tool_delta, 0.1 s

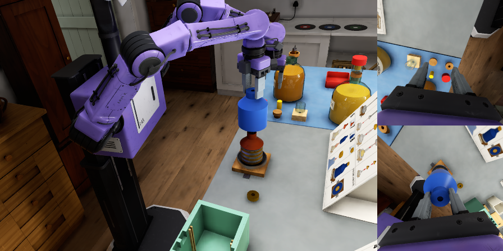R 159 458 851, 0 100 0, 56 0 -83, 44. L 285 576 1118, 0 100 0, -92 0 38, 57. Base. Camera 768, -6 55 83, 99 11 0

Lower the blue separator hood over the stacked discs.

R499500506500500500490 L500500500500500500500 B500500500
